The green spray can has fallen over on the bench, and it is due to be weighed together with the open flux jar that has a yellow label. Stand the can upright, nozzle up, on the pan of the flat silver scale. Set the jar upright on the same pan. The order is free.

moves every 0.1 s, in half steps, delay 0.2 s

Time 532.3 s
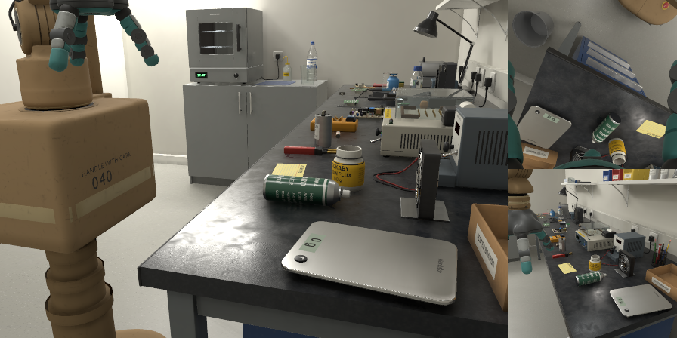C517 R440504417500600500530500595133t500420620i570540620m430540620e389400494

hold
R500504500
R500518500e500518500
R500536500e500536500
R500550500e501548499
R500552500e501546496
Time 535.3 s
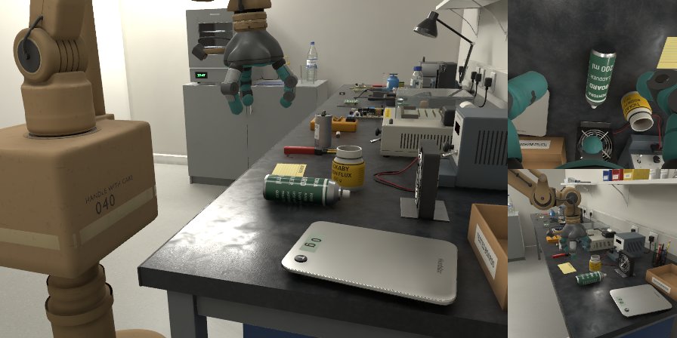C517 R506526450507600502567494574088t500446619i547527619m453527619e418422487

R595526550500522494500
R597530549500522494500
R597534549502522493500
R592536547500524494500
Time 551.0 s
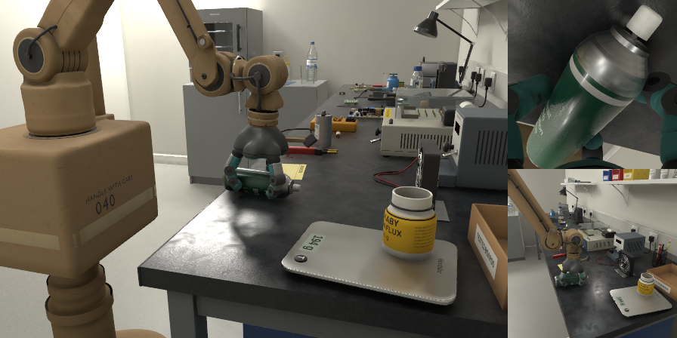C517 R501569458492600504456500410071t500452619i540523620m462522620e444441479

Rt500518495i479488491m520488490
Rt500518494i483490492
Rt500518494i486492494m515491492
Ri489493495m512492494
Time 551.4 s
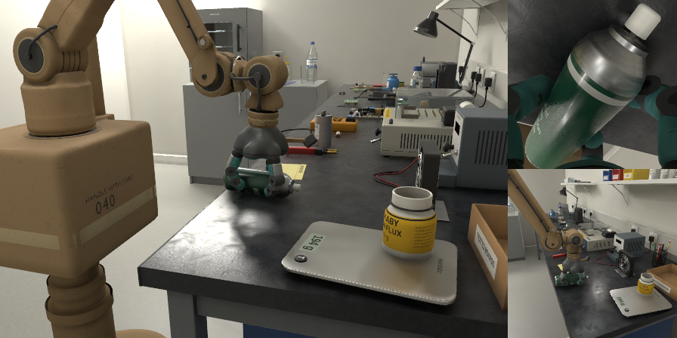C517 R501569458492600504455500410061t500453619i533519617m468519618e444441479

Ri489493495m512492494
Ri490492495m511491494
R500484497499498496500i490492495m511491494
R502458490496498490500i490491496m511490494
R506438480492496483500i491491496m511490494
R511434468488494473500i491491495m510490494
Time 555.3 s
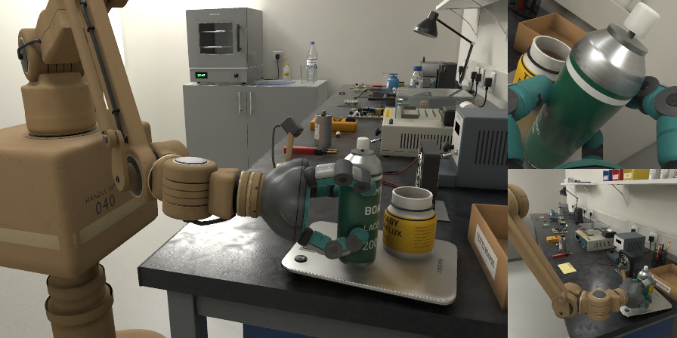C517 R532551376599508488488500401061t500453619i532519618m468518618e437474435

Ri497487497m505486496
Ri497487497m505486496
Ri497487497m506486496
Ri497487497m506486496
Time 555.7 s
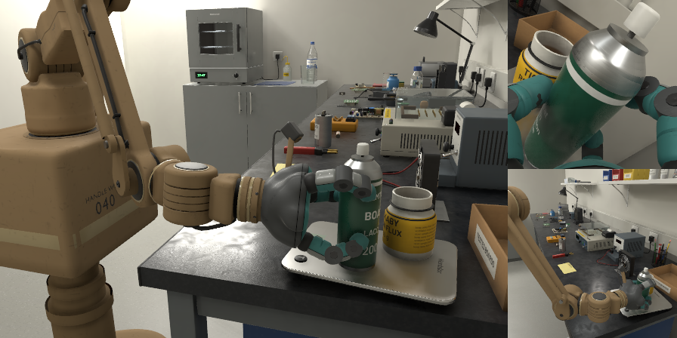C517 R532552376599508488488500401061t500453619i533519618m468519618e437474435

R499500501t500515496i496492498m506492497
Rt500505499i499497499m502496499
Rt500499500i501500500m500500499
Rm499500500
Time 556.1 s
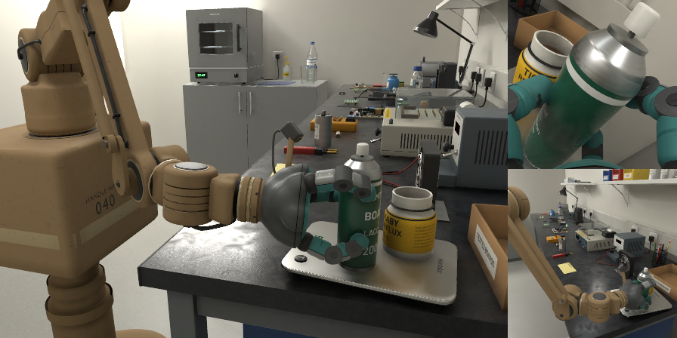C517 R532552376599508488488500401061t500452619i533519618m468519618e437474435

Rm499501500
Rt500501500i501501500
Rt500498500i503502500m497502500
Rt500494500i510506501m490506501
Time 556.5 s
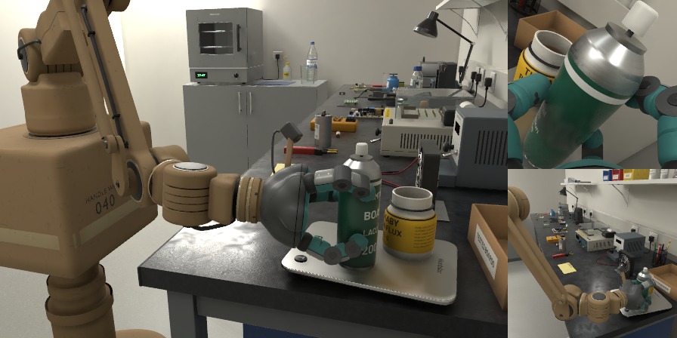C517 R532552376599508488488500401064t500450619i533519618m467519618e437474435

Rt500489500i517510501m482510501
Ri513508501m485508501
Rt500496500m491505500
R500498500t500501500i503502500m497502500
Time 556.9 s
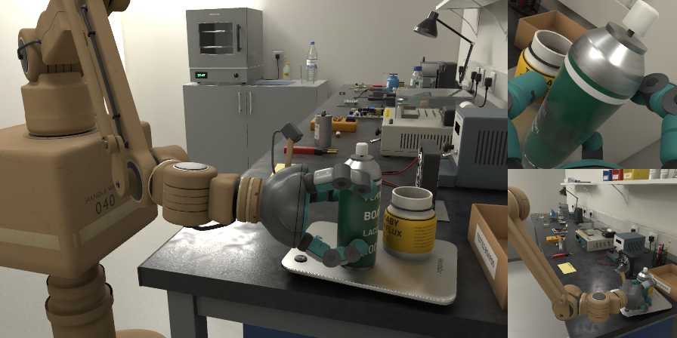C517 R532553376599509488488500401086t500442619i544526619m456525619e437474435

R497498500t500503500
R479494504t500503500
R456488509
R433476511
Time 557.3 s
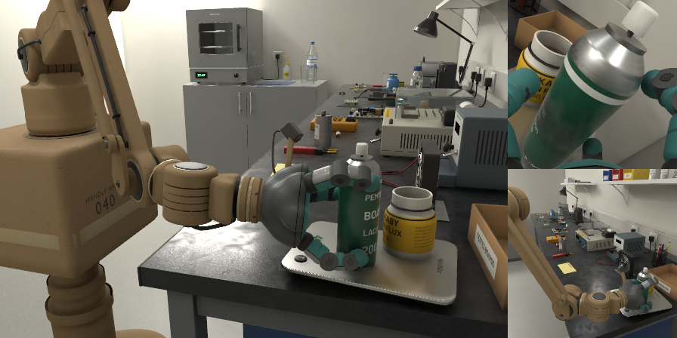C517 R532552376599509488488500401094t500442619i549528619m451528619e437474435

R423466510
R423452510
R432440507
R449434508
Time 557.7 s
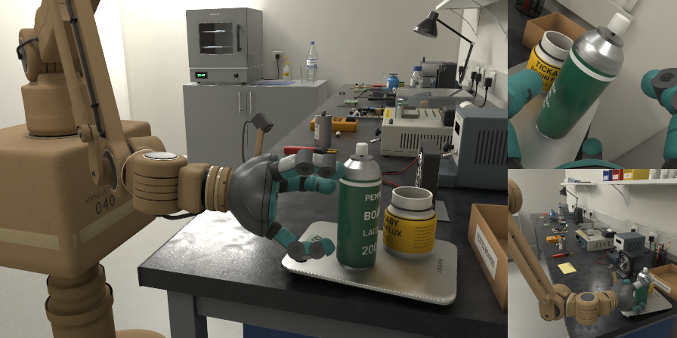C517 R518547378599509487487500401093t500443619i549528619m451528620e429464435

R465436504
R480446502
R489458500
R494476500
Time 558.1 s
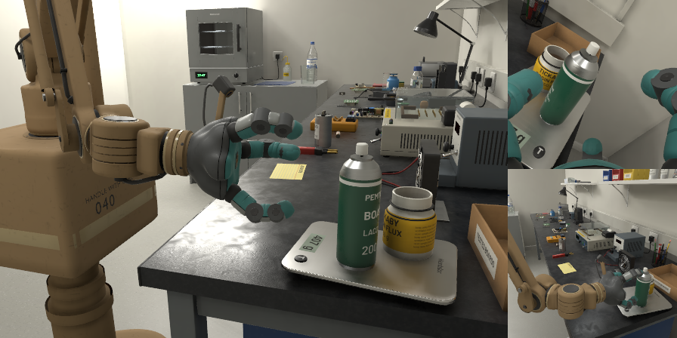C517 R508534380599509488487500401093t500443619i549528619m451528620e422452439

hold
hold
hold
hold
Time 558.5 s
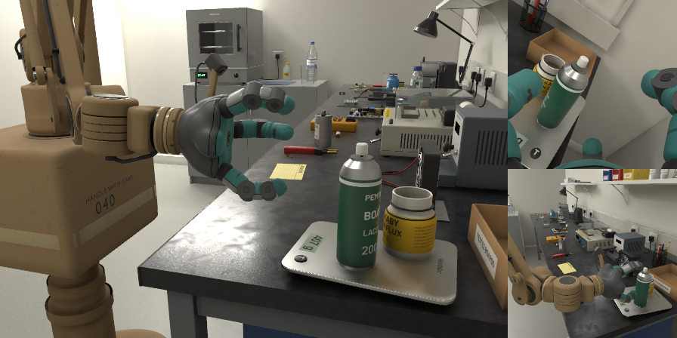C517 R507530380599509488487500401093t500443619i549528619m451528620e421450440

hold
R500500503
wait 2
R500500500
hold
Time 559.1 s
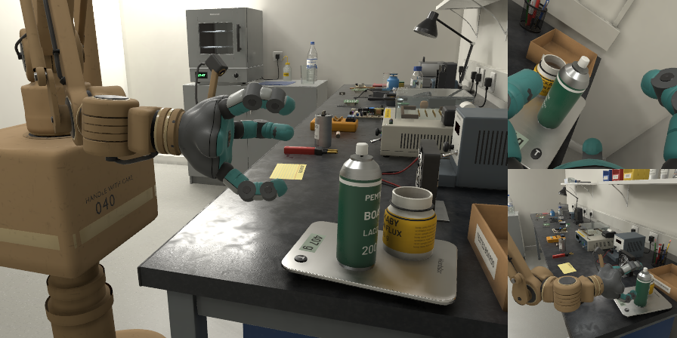C517 R507530380599508488488500401093t500443619i549528619m451528620e421450440

hold
hold
hold
hold
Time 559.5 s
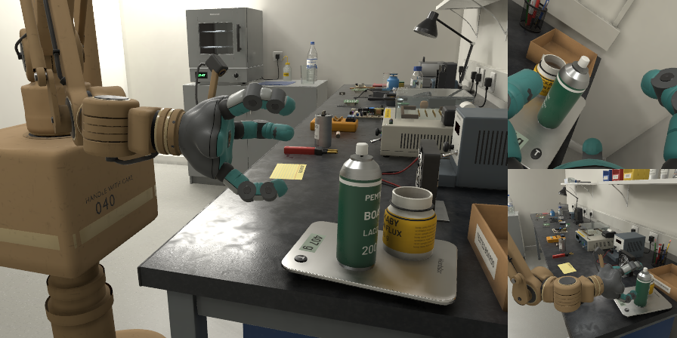C517 R507530380599508488488500401093t500443619i549528619m451528620e421450440

hold
hold
hold
hold
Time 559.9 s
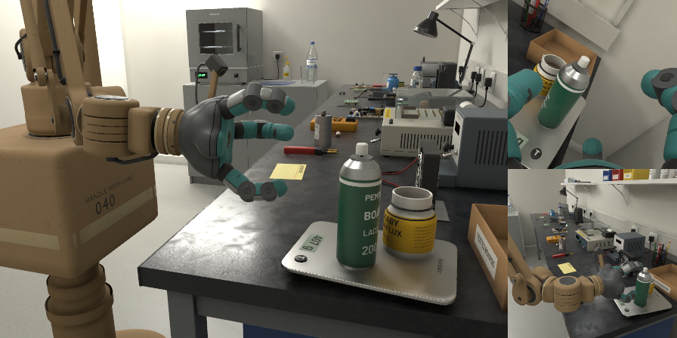C517 R507530380599509488488500401093t500443619i549528619m451528620e421450440

done
